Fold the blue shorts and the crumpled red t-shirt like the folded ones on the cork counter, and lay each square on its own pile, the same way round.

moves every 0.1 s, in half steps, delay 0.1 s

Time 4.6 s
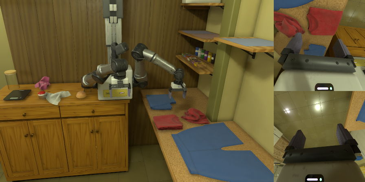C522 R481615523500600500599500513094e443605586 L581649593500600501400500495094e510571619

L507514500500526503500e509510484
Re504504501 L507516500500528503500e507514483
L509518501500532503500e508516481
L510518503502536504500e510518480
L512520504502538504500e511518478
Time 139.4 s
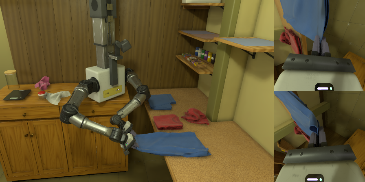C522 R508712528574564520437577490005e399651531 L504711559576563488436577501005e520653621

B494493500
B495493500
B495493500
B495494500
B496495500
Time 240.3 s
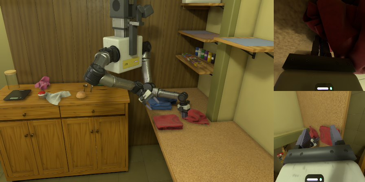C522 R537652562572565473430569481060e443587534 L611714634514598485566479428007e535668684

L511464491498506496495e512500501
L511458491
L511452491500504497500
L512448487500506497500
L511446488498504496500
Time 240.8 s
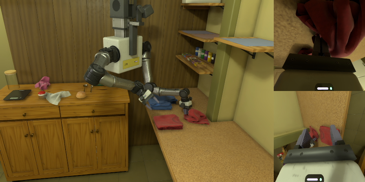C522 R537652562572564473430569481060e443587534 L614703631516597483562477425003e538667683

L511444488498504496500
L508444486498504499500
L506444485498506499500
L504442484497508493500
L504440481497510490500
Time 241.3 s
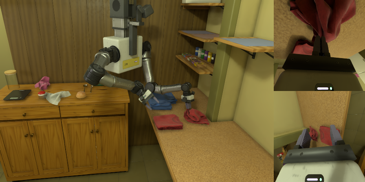C522 R537652562572564473430569481060e443587534 L616688628518596480558473423003e541665679

L504438478495510489500
L504436478495510489500
L503432475495510489500
L503430472494510488500e519488487
L504428471494512488500
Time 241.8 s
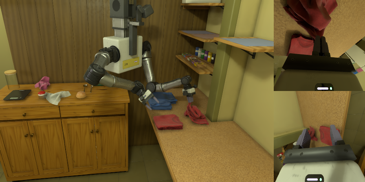C522 R537652562572564473430569481060e443587534 L617670621526593474547465419003e543662675

L503428472495512489500
L502426470495510489500
L501426468494510488500
L501426468494510488500
L501428468495510489500
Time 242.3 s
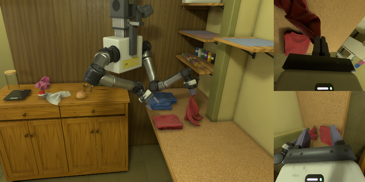C522 R537652562572564473430569481060e443587534 L618650613533588467534456417003e549657670

L501428468495512489500
L501430471494512488500
L501430471493510490500
L499432470494510488500
L499434470498512486500
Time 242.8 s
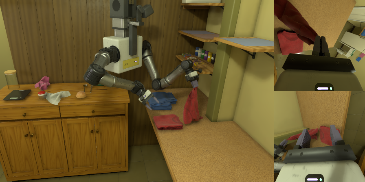C522 R537652562572564473430569481060e443587534 L618631605538583459521449417003e555650662

L498434472500512483500
L497430470498514482500
L496430468498514482500e527466483
L495428467501512481500e528464481
L495428467501512481500
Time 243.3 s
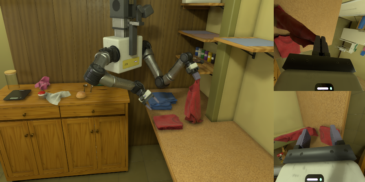C522 R537652562572564473430569481060e443587534 L617612597546576454503447415003e561642657

L492426467498512482500
L490426466498514482500
L490428466500514483500
L490430466501512481500
L491432469500512480500
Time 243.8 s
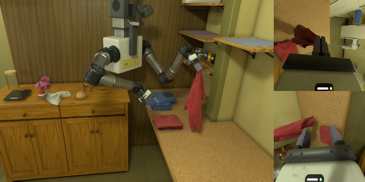C522 R537652562572564473430569481060e443587534 L615592588552568448484448416003e566630650

L489432470498512482500e519458487
L489436470500512483500e534456497
L491440471501514481500e534458500
L491446474500514480500e522466496
L490450476498512482500e513468492
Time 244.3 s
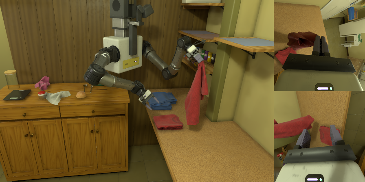C522 R537652562572564473430569481060e443587534 L612575579557558443466453418003e573619647

L492456477500512483500
L494460481500514483500
L494468484501514481500
L497476488500512483500
L497486493498506489500
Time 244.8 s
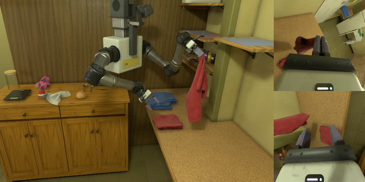C522 R537652562572564473430569481060e443587534 L610564574559549436449461423003e576612646

hold
hold
hold
hold
hold
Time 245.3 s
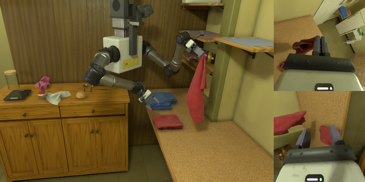C522 R537652562572564473430569481060e443587534 L610563573560546435447462424003e577611646

hold
hold
hold
hold
hold
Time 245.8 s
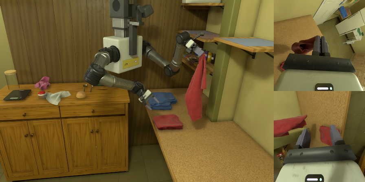C522 R537652562572564473430569481060e443587534 L610563573560546435447462424003e577611646

hold
hold
hold
hold
hold
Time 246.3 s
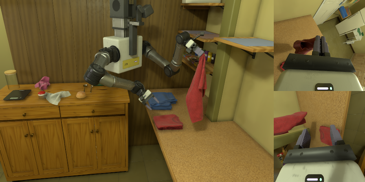C522 R537652562572564473430569481060e443587534 L610563573560546435447462424003e577611646

hold
hold
hold
hold
hold
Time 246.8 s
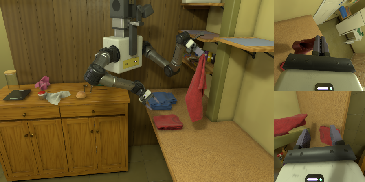C522 R537652562572564473430569481060e443587534 L610563573560546435447462424003e577611646

hold
hold
hold
hold
hold
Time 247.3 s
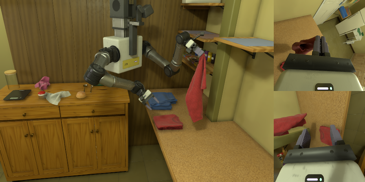C522 R537652562572564473430569481060e443587534 L610563573560546435447462424003e577611646

hold
hold
hold
hold
hold
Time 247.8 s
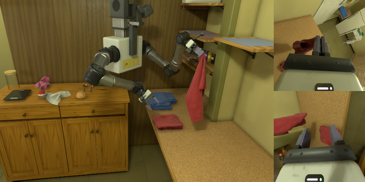C522 R537652562572564473430569481060e443587534 L610563573560546435447462424003e577611646

hold
hold
hold
hold
hold
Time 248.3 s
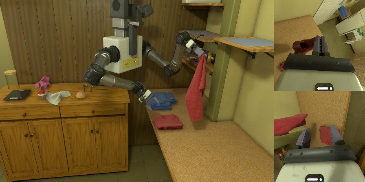C522 R537652562572564473430569481060e443587534 L610563573560546435447462424003e577611646

hold
hold
hold
hold
hold
R508488496514502501500
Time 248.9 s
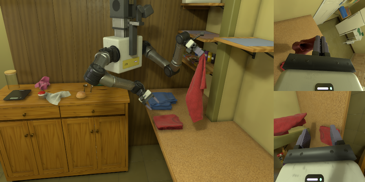C522 R537652562572564473430569481060e443587534 L610563573560546435447462424003e577611646

R519476491529502501500
R525466486536502501500
R528460485536502501497
R529454484536504501500
R533450482536502501500
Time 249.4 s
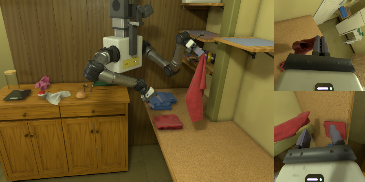C522 R542645560570570488429571499060e442580534 L610563573560546435447462424003e577611646

R534448480536502501500
R537446480536504501500e521450505
R538444481534504500500e521462505
R539444484534502500500e513486502
R540444485536502501500e511510498
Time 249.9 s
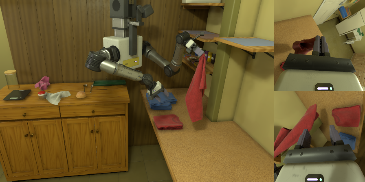C522 R553629554570571512429566526057e447566535 L610563573560546435447462424003e577611646

R541446488536504501497e517518497
R540444492536502501500e521516498
R540446496536502501497e526518499
R543446502534502500500
R548444502534504500500
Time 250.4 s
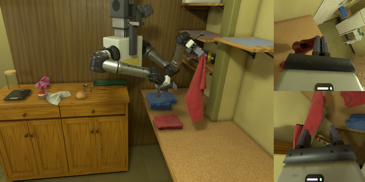C522 R563616552569565531429553546057e451570535 L610563573560546435447462424003e577611646

R554442504534504500497
R558440505534504500500
R563440506534502500500e560502509
R564438504534502500500e563506511
R563438506533504502500e562522513
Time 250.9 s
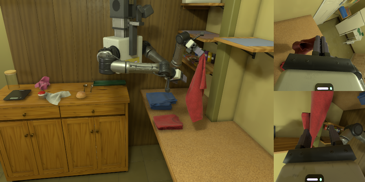C522 R578600553570552549430535563054e464572536 L610563573560546435447462424003e577611646

R560444506533504502500e566530515
R555448505534502500500e562536517 Le500500500
R548452505534502500500e556536518
R539462504534504500500e546534518
R529472504532504501500e538534515
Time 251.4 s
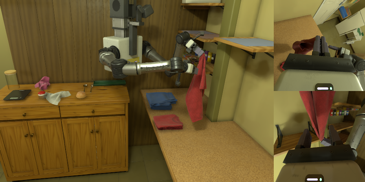C522 R593584554570536562431512572054e481580540 L610563573560546435447462424003e577611646

R516484502520502500500
hold
hold
hold
hold
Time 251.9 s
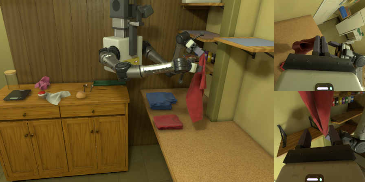C522 R597580555571526565432500574054e486584543 L610563573560546435447462424003e577611646

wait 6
R510502503498498503497
R521504505494496508493
R527506510491494509500
R530506509491494509488
R532508511491494509500
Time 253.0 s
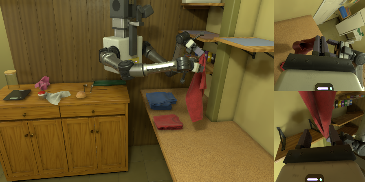C522 R601581556568531566430500572051e492582545 L610563573560546435447462424003e577611646

R532508511491494509496
R530508509493496507500
R527506510493496507500
R523510512
R522510514
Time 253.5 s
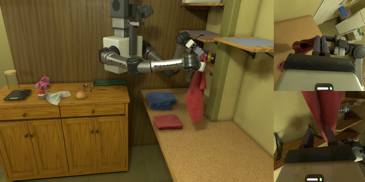C522 R609583558562541567427500568038e504578553 L610563573560546435447462424003e577611646

R519512514
R517512517
R516512519
R514512518
R509508514
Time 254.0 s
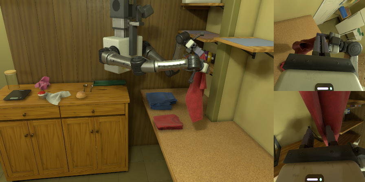C522 R614586563562542567427500568038e509579557 L610563573560546435447462424003e577611646

R506506512500500500489e503494502 Le500498500
R503502507e498492499
R499500504500500500478e495496497
R496502502e496504495
hold
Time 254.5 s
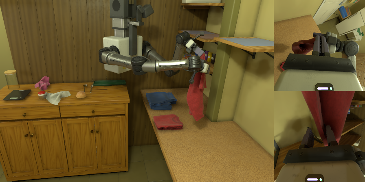C522 R616588566562542567427500568038e509579558 L610563573560546435447462424003e577611646

hold
R499498502
R499498502500500500492
R499500502500500500492
hold
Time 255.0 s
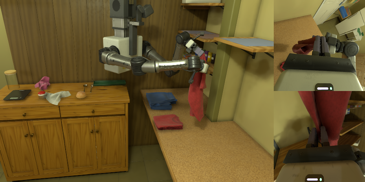C522 R615588566562542567427500568008e509579557 L610563573560546435447462424003e577611646

R498500499500500500495
hold
hold
hold
hold
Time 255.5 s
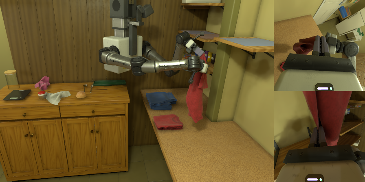C522 R615588566562542567427500568002e508579557 L610563573560546435447462424003e577611646

hold
hold
hold
hold
hold
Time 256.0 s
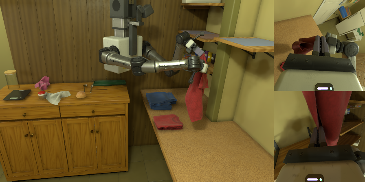C522 R615588566562542567427500568002e508579557 L610563573560546435447462424003e577611646

hold
hold
hold
hold
hold
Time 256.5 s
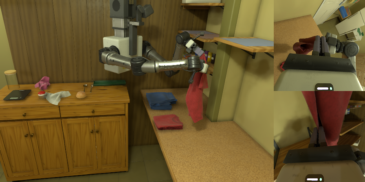C522 R615588566562542567427500568002e508579557 L610563573560546435447462424003e577611646

hold
hold
hold
hold
hold
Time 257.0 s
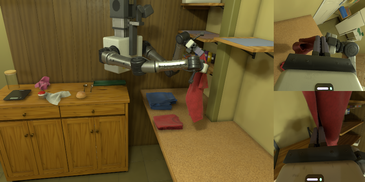C522 R615588566562542567427500568002e508579557 L610563573560546435447462424003e577611646

hold
hold
hold
hold
hold
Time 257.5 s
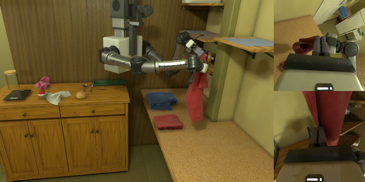C522 R615588566562542567427500568002e508579557 L610563573560546435447462424003e577611646

hold
hold
hold
R501496498486498495500 L502500501
R501492496473496490500 L500500503
R499488492469496488500 L500502503
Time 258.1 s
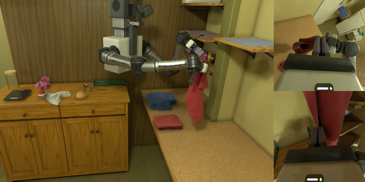C522 R615587566562543566426504567002e508579557 L610563574560546435447462424003e577611646

R497488490469496488500 L499502504
R499484492469498488500 L499502504
R500482493469496488500 L499502504
R500482490469496488500 L499504504
R499480487469496488500e486474495
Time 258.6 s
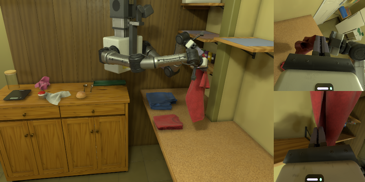C522 R615584564565553554426531560002e506574555 L610564575560546435447462424003e577612647

R498480489469496488500e485472494 L500502503
R498476489469496488500 L499502504
R498478489469496488500 L499504504
R498478489471498486500 L499504502
R498480489471496486500 L499504502
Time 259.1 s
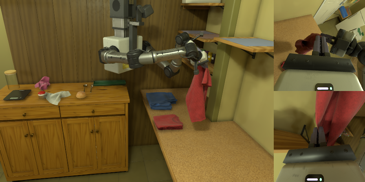C522 R614578561570559540429555544002e503567553 L610565576560546435447462424003e577614647

R498478489469496488500 L499504502
R500478490469496488500 L500504503
R499480492469496488500 L499504502
R500484490469496488500e484480496 L498504503
R500484490469496488500 L499504502
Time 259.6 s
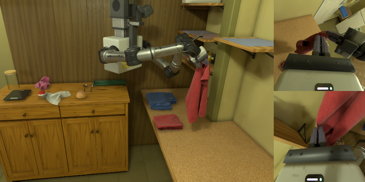C522 R614572558576559525436573523002e499563552 L610566576560546435447462424003e577615648

R500486493471496486500 L499504502
R499488494471498486500 L499504502
R499492494469498488500 L499504502
R501494496471496489500 L499502502500500500510
R501496498483496493500 L499500502500500500509
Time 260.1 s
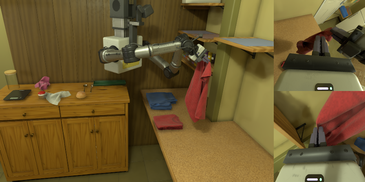C522 R614569556583555511445583499002e495559550 L610567577560546435447462424003e576616648

hold
R500500500498500499500
hold
hold
L500500500501502498512
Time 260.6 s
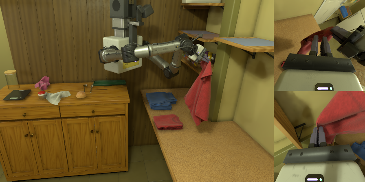C522 R614569555585553508448585491002e495559550 L609567577560547435447462424012e576616648

hold
L499500502500500500500
hold
L500500500500500500512
L500500500
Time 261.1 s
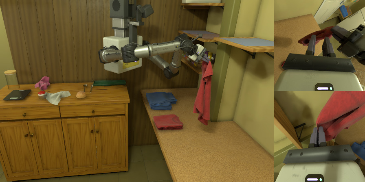C522 R614569555585553508448585491002e495559550 L609567577560546434446463425024e576616649

L499500502500500500505
L494500508
L490500515500500500503
L482502522
L477502528
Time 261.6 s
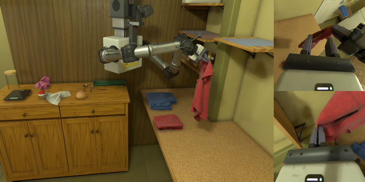C522 R614569555585553508448585491002e495559550 L608567579560546434446463425041e576617649

L473504530
L471504531502500501505
L470504528
L471506523
L470520518505498494500
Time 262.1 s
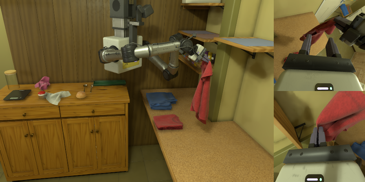C522 R614569555585553508448585491002e495559550 L601568587559547435446463424046e575621650

L470534515510498485500
L469556512513498482500
L467572511512498484504e499552539
L467582508512500484500
L470580508513500482505
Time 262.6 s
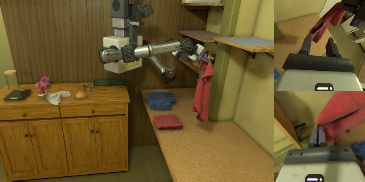C522 R614569555584553508448585491002e495559550 L592580591566545439444476421046e574631656

L475568507513498482500
L482550504510498485500
L492526501507500490500
hold
L500500500
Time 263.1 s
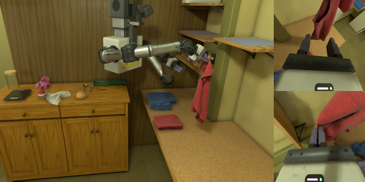C522 R614569555585553508448585491002e495559550 L586595592572540444442492419051e572641665

hold
hold
hold
hold
hold
hold
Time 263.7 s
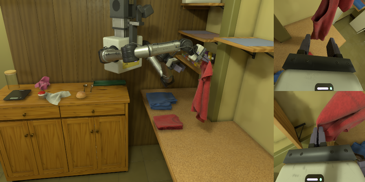C522 R614569555585553508448585491002e495559550 L586595592572541444442492419051e573641665

hold
hold
hold
hold
hold
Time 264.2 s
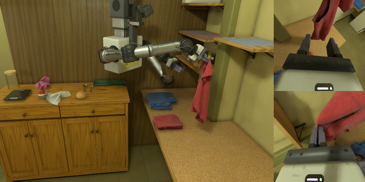C522 R614569555585553508448585491002e495559550 L586595592572541444442492419051e573641665

hold
hold
hold
hold
hold
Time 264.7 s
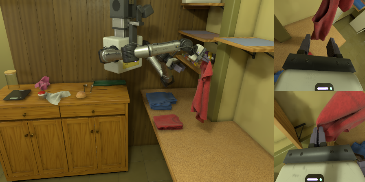C522 R614569555585553508448585491002e495559550 L586595592572541444442492419051e573641665

hold
hold
hold
hold
hold
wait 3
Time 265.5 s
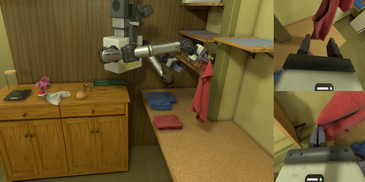C522 R614569555585553508448585491002e495559550 L586595592572541444442492419051e573641665

hold
L507514497498504496500
L515530493496508492500
L520544492496510492500
L521550491496510492500
L524556490496510492500
